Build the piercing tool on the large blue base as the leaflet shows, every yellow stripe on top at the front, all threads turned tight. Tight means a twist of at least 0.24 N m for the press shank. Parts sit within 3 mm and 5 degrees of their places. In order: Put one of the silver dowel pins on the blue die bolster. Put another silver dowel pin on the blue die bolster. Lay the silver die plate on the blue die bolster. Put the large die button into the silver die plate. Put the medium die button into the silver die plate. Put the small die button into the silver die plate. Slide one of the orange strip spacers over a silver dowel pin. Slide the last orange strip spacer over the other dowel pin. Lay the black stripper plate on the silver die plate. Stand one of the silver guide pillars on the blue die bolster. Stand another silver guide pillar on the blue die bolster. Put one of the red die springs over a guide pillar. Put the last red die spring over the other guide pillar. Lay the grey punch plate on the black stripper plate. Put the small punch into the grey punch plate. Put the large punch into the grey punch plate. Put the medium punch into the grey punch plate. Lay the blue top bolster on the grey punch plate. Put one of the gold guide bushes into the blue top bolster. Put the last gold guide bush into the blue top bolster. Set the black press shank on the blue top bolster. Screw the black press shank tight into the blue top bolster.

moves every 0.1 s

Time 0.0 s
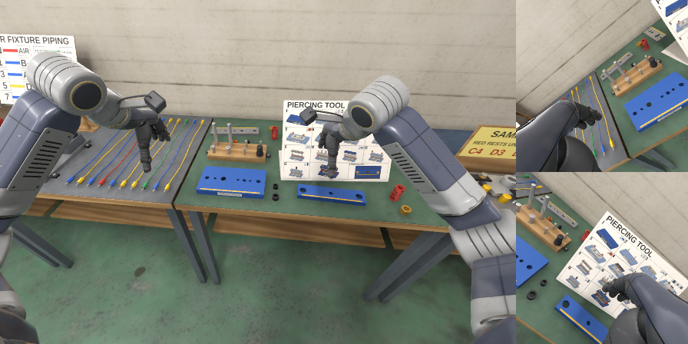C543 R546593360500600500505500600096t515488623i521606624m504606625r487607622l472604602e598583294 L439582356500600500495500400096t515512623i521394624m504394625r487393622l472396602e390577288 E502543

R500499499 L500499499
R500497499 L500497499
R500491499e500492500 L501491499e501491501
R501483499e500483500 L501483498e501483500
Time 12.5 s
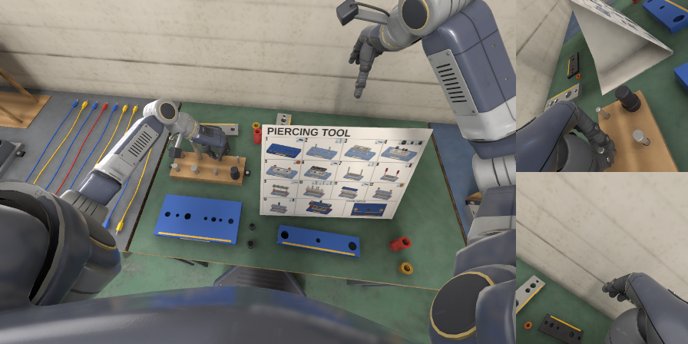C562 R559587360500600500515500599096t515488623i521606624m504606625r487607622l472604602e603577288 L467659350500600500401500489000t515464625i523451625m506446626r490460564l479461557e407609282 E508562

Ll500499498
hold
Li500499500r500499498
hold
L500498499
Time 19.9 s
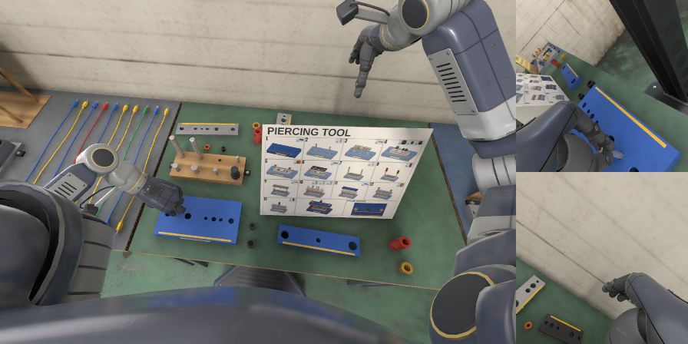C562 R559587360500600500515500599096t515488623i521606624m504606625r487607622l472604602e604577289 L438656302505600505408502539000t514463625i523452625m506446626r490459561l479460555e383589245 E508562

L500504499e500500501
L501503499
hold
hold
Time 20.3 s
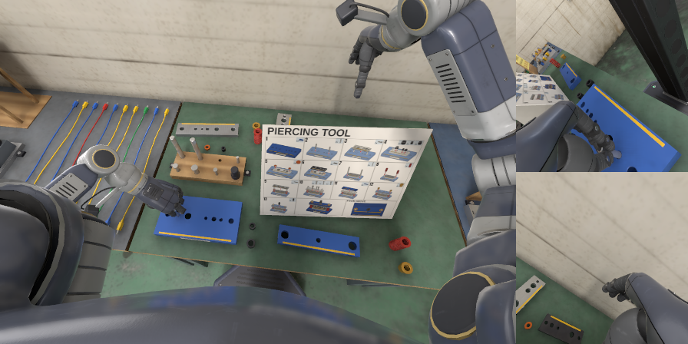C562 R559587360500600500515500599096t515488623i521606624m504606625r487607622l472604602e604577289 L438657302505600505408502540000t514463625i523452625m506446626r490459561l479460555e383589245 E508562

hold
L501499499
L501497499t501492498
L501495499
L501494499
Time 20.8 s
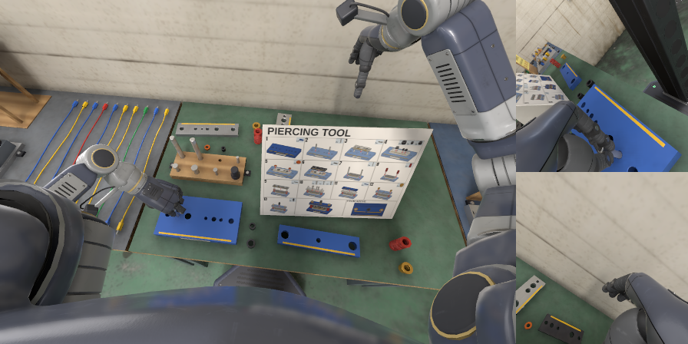C562 R559587360500600500515500599096t515488623i521606624m504606625r487607622l472604602e604577289 L438656301505600505408502540000t514463625i523452625m506446626r490459561l479460555e383589245 E508562

hold
hold
L501499499
hold
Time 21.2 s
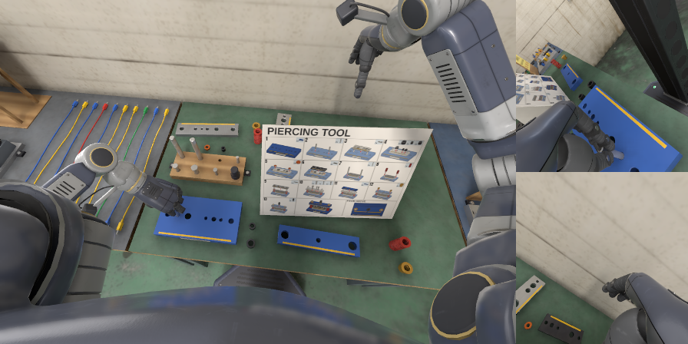C562 R559587360500600500515500599096t515488623i521606624m504606625r487607622l472604602e604577289 L438655301505600505408502539000t515463625i523451625m506446626r490459561l479460555e383589245 E508562

hold
L500501499501500498500
L499503498501500497500
L499505498501500498500e499499500
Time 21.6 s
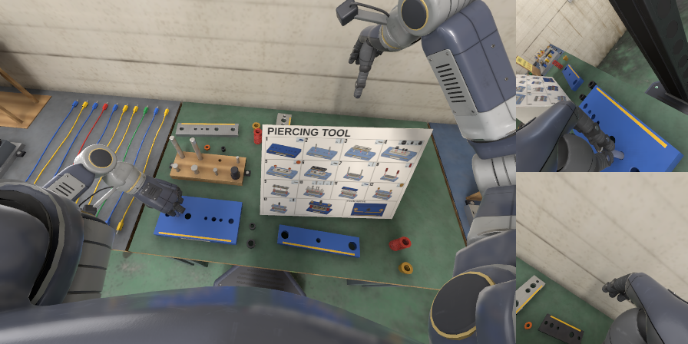C562 R559587360500600500515500599096t515488623i521606624m504606625r487607622l472604602e604577289 L438656301507600506408504540000t515463625i523451625m506446626r490459561l479460555e383589244 E508562

L500505499501500499500e497496503
L500504499e497495505
L500504499e497494505
hold
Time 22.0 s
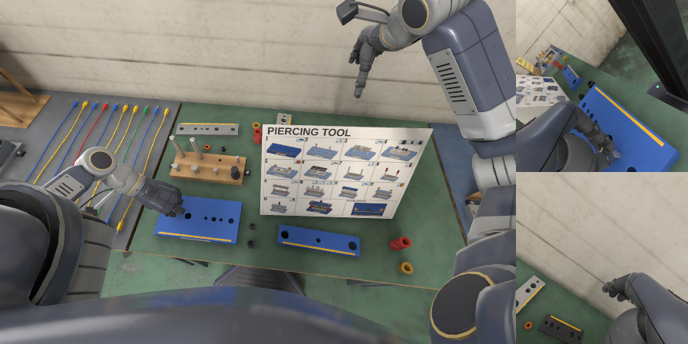C562 R559587360500600500515500599096t515488623i521606624m504606625r487607622l472604602e604577289 L438658301508599506408505540000t515463625i523451625m506446626r490459561l479460555e382587245 E508562

hold
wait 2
L501498499
L501496499
L501494499
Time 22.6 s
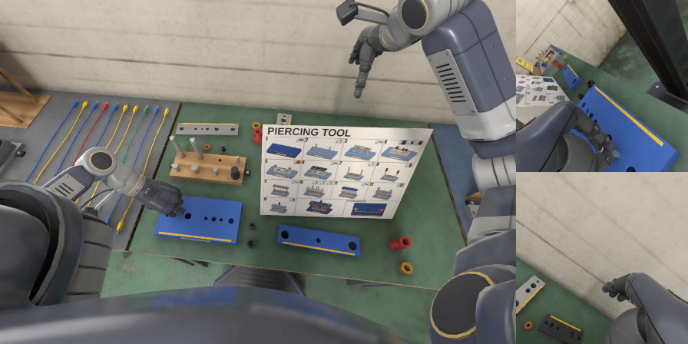C562 R559587360500600500515500599096t515488623i521606624m504606625r487607622l472604602e604577289 L438658301508599506408505540000t515463625i523451625m506446626r490459561l479460555e382587245 E508562

L501494499
L501496499
hold
hold
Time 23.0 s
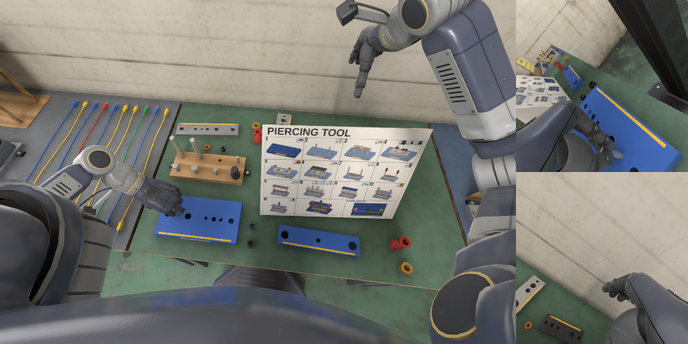C562 R559587360500600500515500599096t515488623i521606624m504606625r487607622l472604602e604577289 L438656301508599506408505539000t515463625i523451625m506446626r490459561l479460555e382586245 E508562

hold
L500501500500500497500
L499503500501500495500
L499504500501500495500
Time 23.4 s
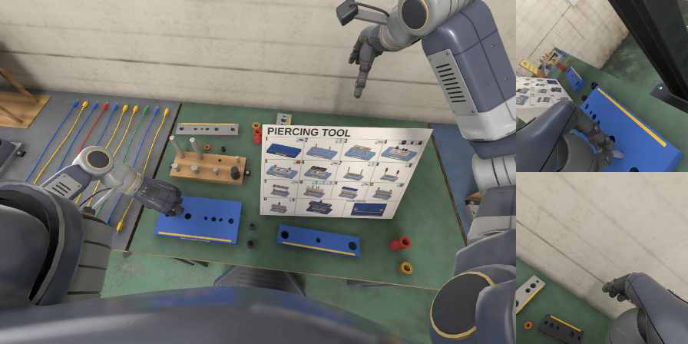C562 R559587360500600500515500599096t515488623i521606624m504606625r487607622l472604602e604577289 L438657302512599507409508540000t515463625i523451625m506446626r490459561l479460555e382587244 E508562

L500506499500500496500
L501506500
L501506500
hold
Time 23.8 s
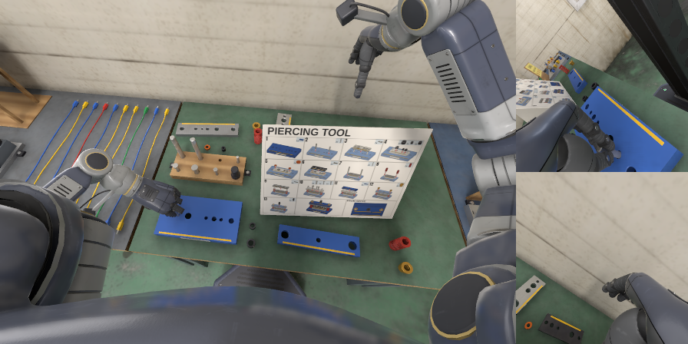C562 R559587361500600500515500599096t515488623i521606624m504606625r487607622l472604602e604577289 L438658302515599507409511540000t515463625i523451625m506446626r490459561l479460555e383589244 E508562

hold
hold
hold
L502499500
L502497500
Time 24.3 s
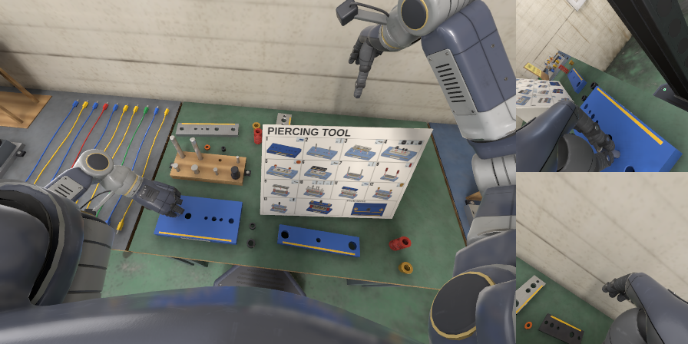C562 R559587361500600500515500599096t515488623i521606624m504606625r487607622l472604602e604577289 L438659302515599507409511540000t515463625i524451625m506446626r490459561l479460555e383589244 E508562

L502496500
L502495500
L502495500
hold
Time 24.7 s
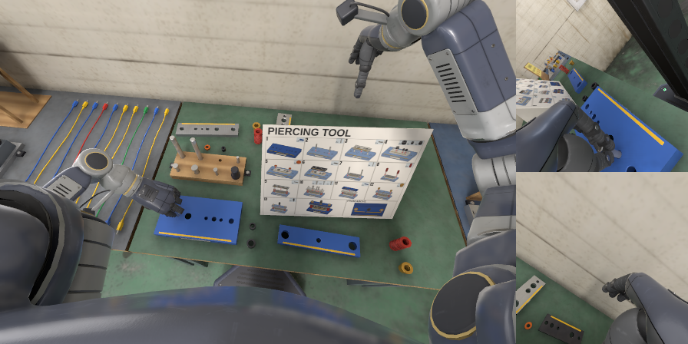C562 R559587360500600500515500599096t515488623i521606624m504606625r487607622l472604602e604577289 L438658302515599506409511540000t515463625i524451625m506446626r490459561l479460555e383589244 E508562

hold
L503498499500500502500
L503498499499500504500
L503500499499500505500
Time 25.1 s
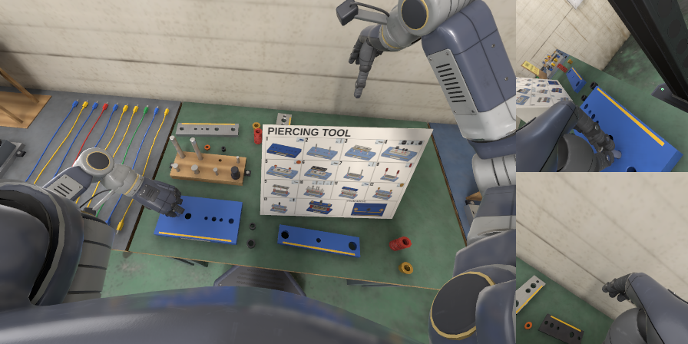C562 R559587360500600500515500599096t515488623i521606624m504606625r487607622l472604602e604577289 L438658302512599506409509539000t515463625i524451625m506446626r490459561l479460555e383588245 E508562

L503502499499500505500
L502503499
L502503499
hold
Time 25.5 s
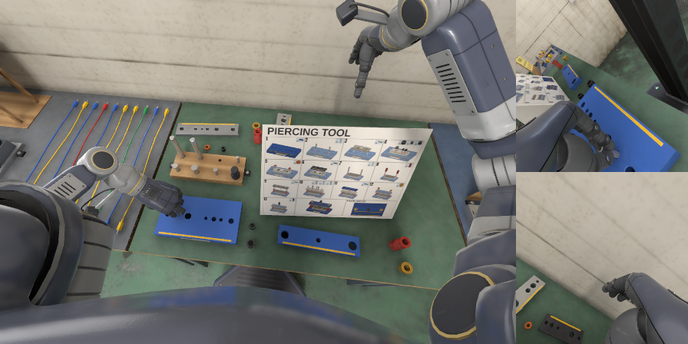C562 R559587360500600500515500599096t515488623i521606624m504606625r487607622l472604602e604577289 L438659301508600505408505539000t515463625i524451625m506447626r490459561l479460555e382588246 E508562

hold
hold
L502501500
hold
L502500499
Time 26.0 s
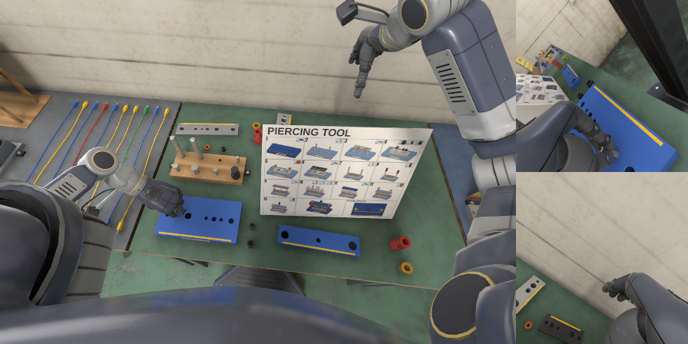C562 R559587360500600500515500599096t515488623i521606624m504606625r487607622l472604602e604577289 L438659302508600505408505539000t515463625i524451625m506447626r490459561l479460555e382588246 E508562

L502498499
L502496500e497496504
L502494500
L502493499
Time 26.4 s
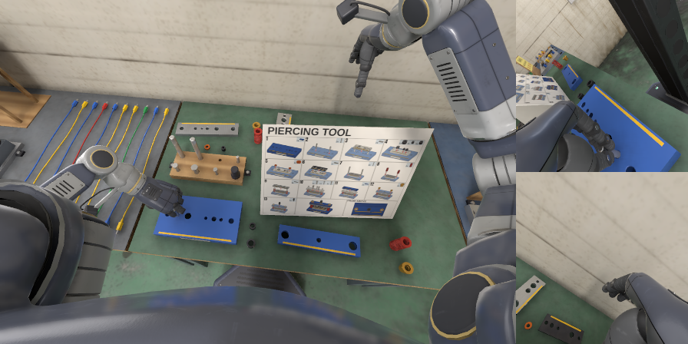C562 R559586360500600500515500599096t515488623i521606624m504606625r487607622l472604602e604577289 L438657301508600505408505539000t516463625i524450625m506446626r490459561l479460555e382586247 E508562

L502494499500500500500
L501496499
L501497499
hold
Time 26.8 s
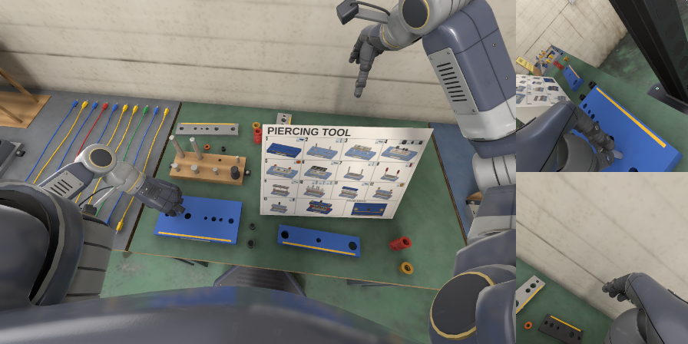C562 R559587360500600500515500599096t515488623i521606624m504606625r487607622l472604602e604577289 L438656301508600504408505539000t516463625i524450625m506446626r490459561l479460555e381586247 E508562

hold
L500500499499500502500
L500502499498500504500
L501503499497500505500
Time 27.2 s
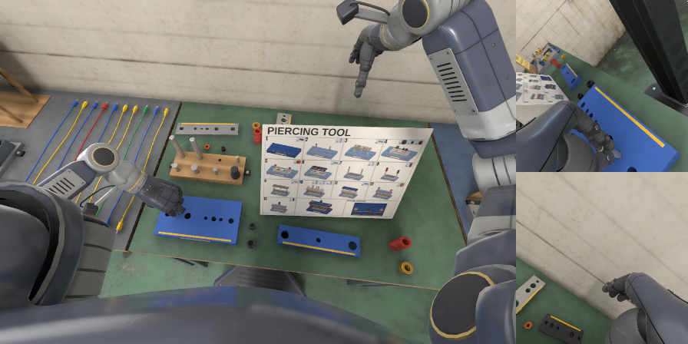C562 R559587360500600500515500599096t515488623i521606624m504606625r487607622l472604602e604577289 L438657301504600502408503539000t515463625i524450626m506446626r490459561l479460555e381585248 E508562

L501503499497500505500
L500503499
L500503498
L500502498
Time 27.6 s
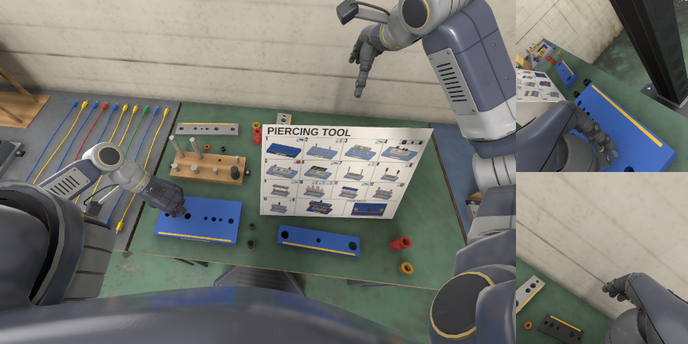C562 R559587360500600500515500599096t515488623i521606624m504606625r487607622l472604602e604577289 L438658301500600500408500539000t516463625i524450626m506447626r490459561l479460555e381585251 E508562

hold
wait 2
Lt499496499m500502499
L500499499t499500500m500501500
L500498499t500502500i500498500m500498500
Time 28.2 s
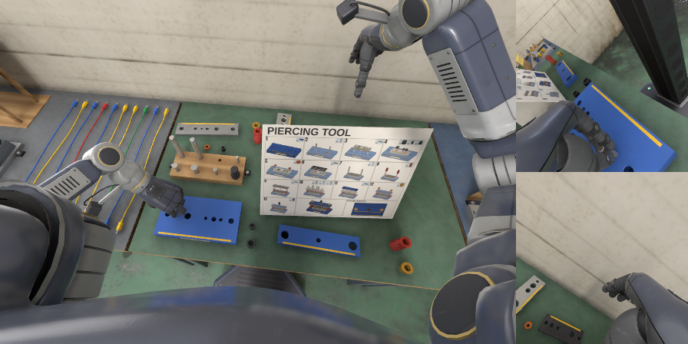C562 R559587360500600500515500599096t515488623i521606624m504606625r487607622l472604602e604577289 L438658301500600500408500539000t515463625i524450626m506446626r490459561l479460555e381585251 E508562

L500496499t500503500i501494502m500497500
L501491499t500503500m500496500
L501484499t500507499i500487500m500492499r500500501l500500501
L504475503t500513499i500481499m500485499r500500502l500500502
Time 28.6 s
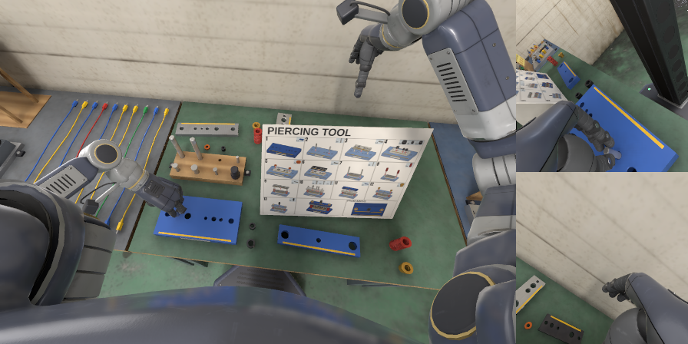C562 R559587360500600500515500599096t515488623i521606624m504606625r487607622l472604602e604577289 L438654301500600500408500539010t515467625i524445627m506441626r490459561l479460555e380584250 E508562

L510471510i500483499m500486500r500501504
L523476523i500488499l500500502e499495536
L535484536l500500502e505500555
L543492545r500500502e514506565
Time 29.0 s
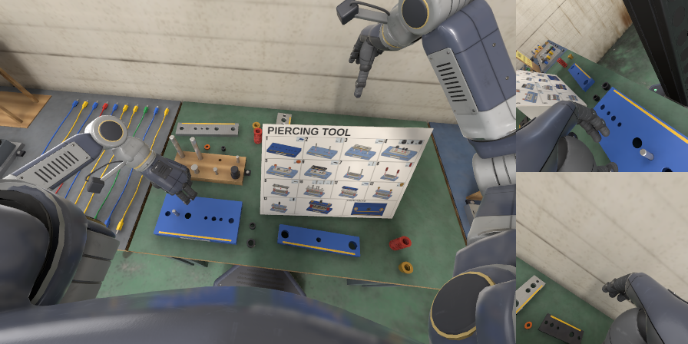C562 R559586361500600500515500599096t515488623i521606624m504606625r487607622l472604602e604577289 L447644312500600500408500539036t515478624i524428625m506428626r490460565l478460558e380582265 E508562

L546497547500500500500e522508566
L546498547l500501501e528505563
L545498547l501501501e533501560
L544500546501500500500
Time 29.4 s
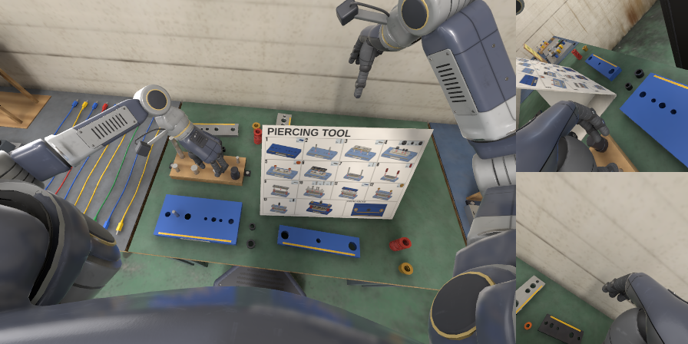C562 R559587360500600500515500599096t515488623i521606624m504606625r487607622l472604602e604577288 L467643332500600499408500540037t515479624i524427625m506428626r490460566l478461559e392583292 E508562

L541504543
L532511533
L521517521
L510518510e516505510
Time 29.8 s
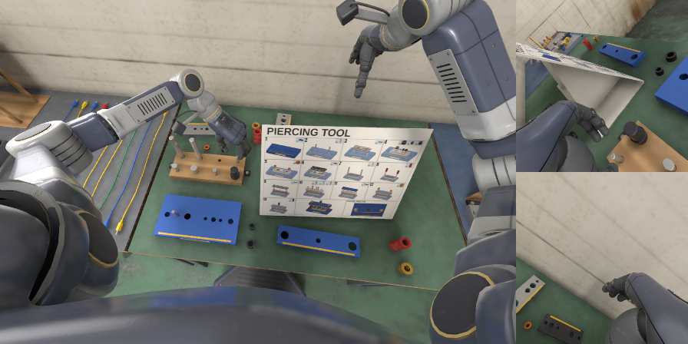C562 R559587360500600500515500599096t515488623i521606624m504606625r487607622l472604602e603577288 L482648347499600499408500540037t515479624i524427625m506428626r490460566l479461559e407586306 E508562

L502514503
L499508499
hold
L499500499500500500500
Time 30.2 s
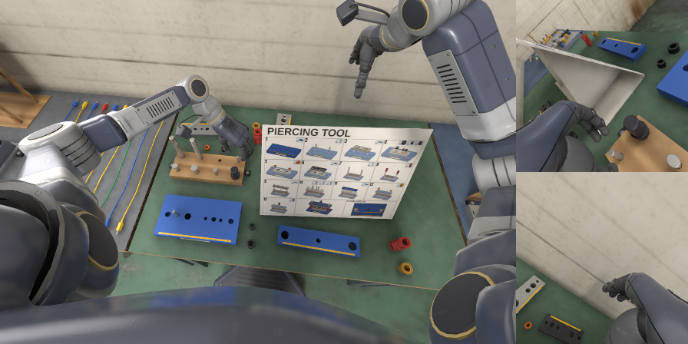C562 R559587360500600500515500599096t515488623i521606624m504606625r487607622l472604602e604577288 L483652348500600500408500540037t515479624i524427625m506428626r490460566l479461559e409587307 E508562

L500499500
hold
L500500499t500496500i500503500m500505499
L500503499t500495500i500504500
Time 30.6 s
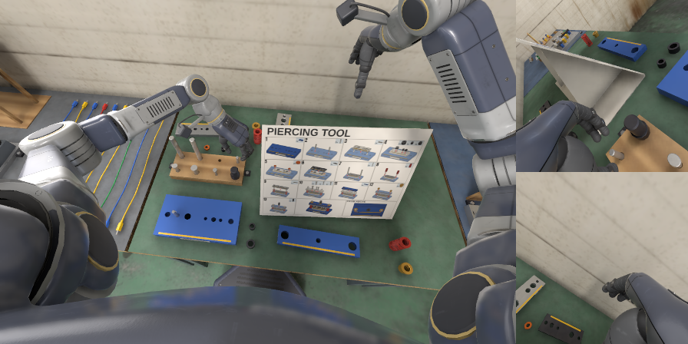C562 R559587360500600500515500599096t515488623i521606624m504606625r487607622l472604602e603577288 L483652348500600499408500540035t515478624i524428625m506428626r490460566l479461559e409587307 E508562

L500508500i500504500m500505500
L500512500t500496500i500504500m500504500
L500514500501500499500t500497500i500504500m500504500
L500513500t500497500i500504500m500505500
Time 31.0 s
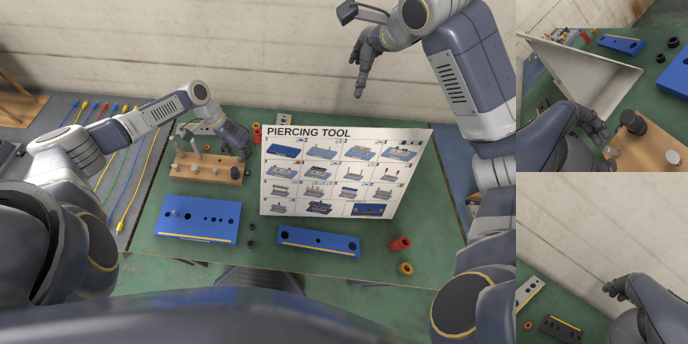C562 R559587360500600500515500599096t515488623i521606624m504606625r487607622l472604602e603577288 L483657349500600500408500540024t515473624i524433625m506435625r490460566l479461559e410590307 E508562

L500509499t500496500i500504500m500504500
Lt500496500i500504500m500505500
Lt500496500i500504500m500505500
Lt500496500i500504500m500505500
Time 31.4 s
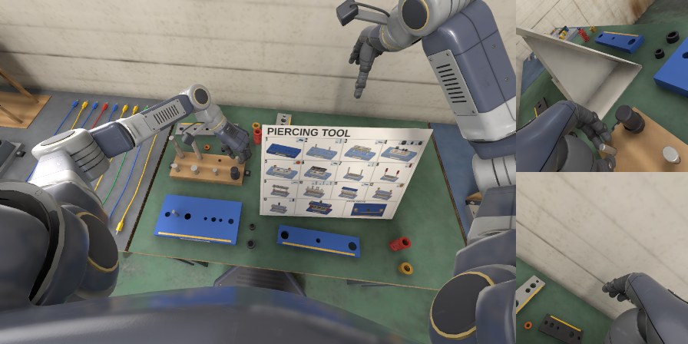C562 R559587360500600500515500599096t515488623i521606624m504606625r487607622l472604602e603577288 L483659349501600500408500540014t515469624i524438625m506441625r490460566l479461559e411591306 E508562

Lt500496500i500504500m500505500
Lt499496500i500504500m500505500
Lt499496500i500504500m500505500
Lt500496500i500505500m500504500
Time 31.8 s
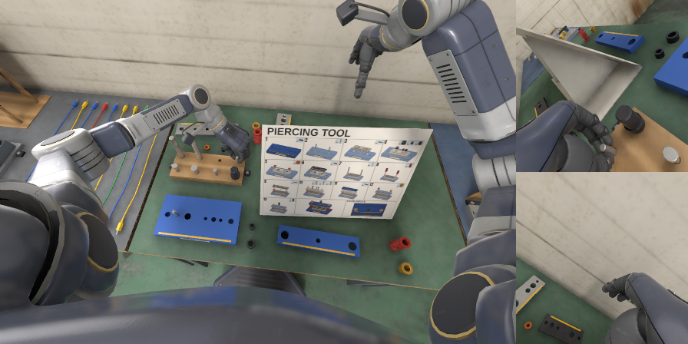C562 R559587360500600500515500599096t515488623i521606624m504606625r487607622l472604602e603577288 L483659349501600500408500540005t515464624i524443625m506447625r490460566l479461559e411591306 E508562

Lt500495500i500505500
Lt500498499i500501499m500501499
Lt501495498i499501499m500502499r500499498l500500498
Lr500500497
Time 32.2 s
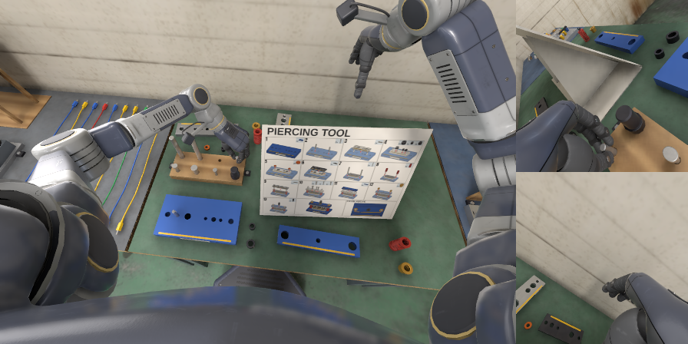C562 R559587360500600500515500599096t515488623i521606624m504606625r487607622l472604602e603577288 L483659349501600500408500540002t515463624i524444625m506448625r490460566l479461559e411591306 E508562

L500500499t501495499i499504499m500503499l500500497
Lr500500497
hold
L500498499t500495499l500499498
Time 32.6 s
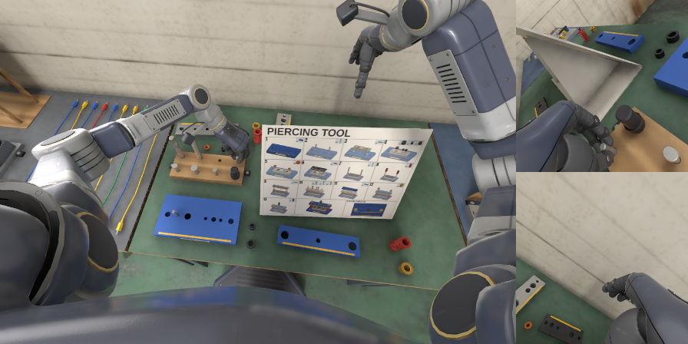C562 R559587360500600500515500599096t515488623i521606624m504606625r487607622l472604602e603577288 L483659349501600500408500540001t515462624i524444626m506449625r491460562l479461556e411591306 E508562

L500494499r499499498
L500488499e497492504
L500479498
L499471497
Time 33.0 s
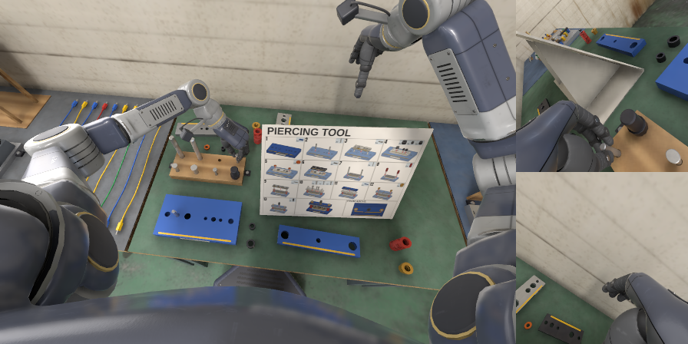C562 R559587360500600500515500599096t515488623i521606624m504606625r487607622l472604602e603577288 L483654349501600500408500540000t515462625i524444626m506449625r490459560l478460555e409588307 E508562

L498463491
L496457483e484482496
L493461468e477483488
L490470454e472489478
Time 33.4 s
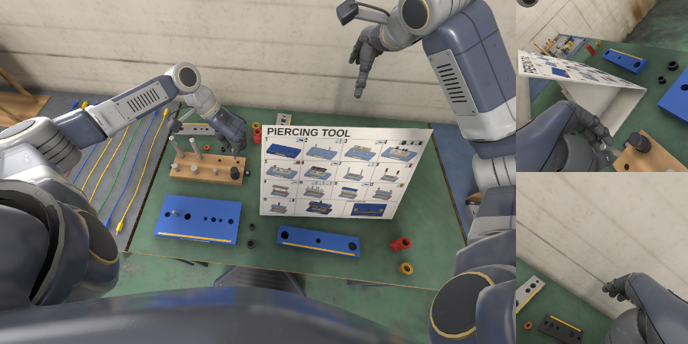C562 R559587360500600500515500599096t515488623i521606624m504606625r487607622l472604602e603577288 L481637341500600501408500540000t515462625i524444626m506449625r490459560l478460555e401581304 E508562

L488481445e472497470
L487491441499500501500e473501465
L487502439e476504462
L488510441e479506459
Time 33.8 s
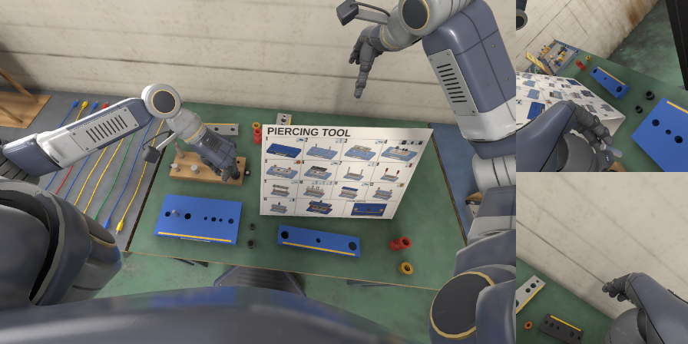C562 R559587360500600500515500599096t515488623i521606624m504606625r487607622l472604602e604577289 L475633316500600501408499540000t515462625i524444626m506450625r490459560l478460555e388581289 E508562

L490521449m500501500e485509460
L492530458e491511465
L495532472e497511476
L498529486e501510488
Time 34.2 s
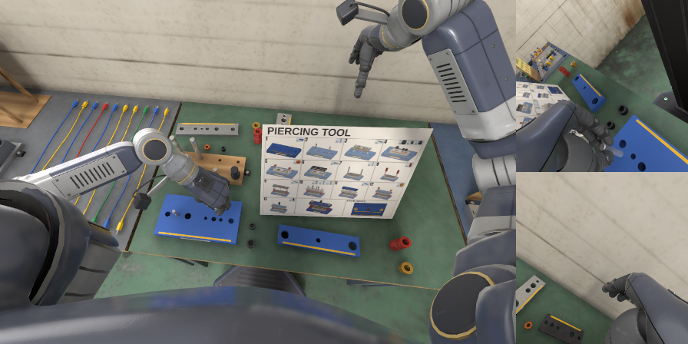C562 R559587360500600500515500599096t515488623i521606624m504606625r487607622l472604602e604577289 L472645299500600500408500540000t515462625i524444626m506449626r490459560l478460555e384585273 E508562

L499523495
L500515498
L500506499
hold
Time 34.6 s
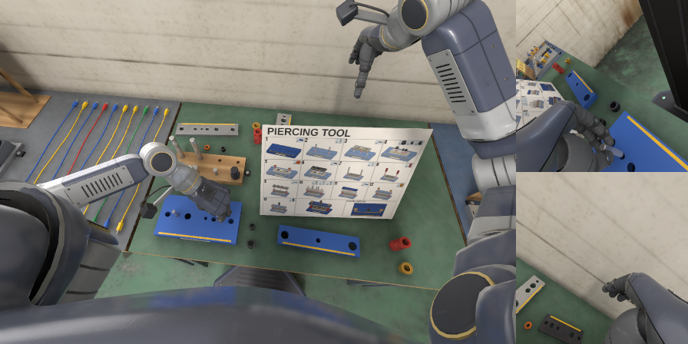C562 R559587360500600500515500599096t515488623i521606624m504606625r487607622l472604602e603577288 L471652297500600500408500540000t515462625i524444626m506449626r490459560l478460555e384588271 E508562

hold
hold
L500502500
L501504501
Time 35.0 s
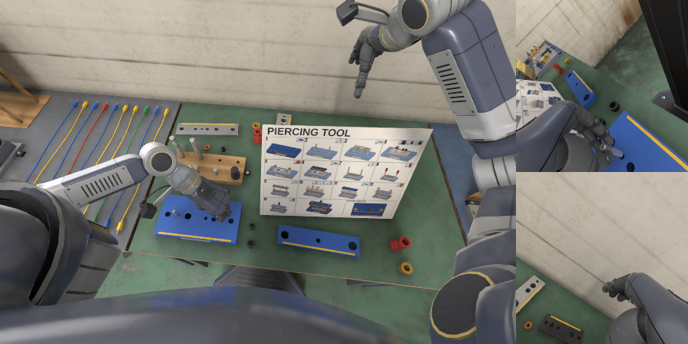C562 R559587360500600500515500599096t515488623i521606624m504606625r487607622l472604602e604577289 L471652297500600500408500540000t515462625i524444626m506449626r490459560l478460555e385588272 E508562

L501505501
L500506500
L500505499
L501503499
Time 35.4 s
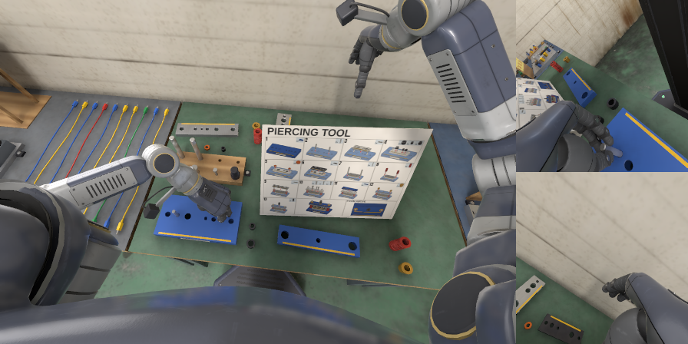C562 R559587360500600500515500599096t515488623i521606624m504606625r487607622l472604602e604577289 L471655298500600500408500540000t515462625i524444626m506449626r490459560l478460555e385589272 E508562

hold
L500500499
hold
hold
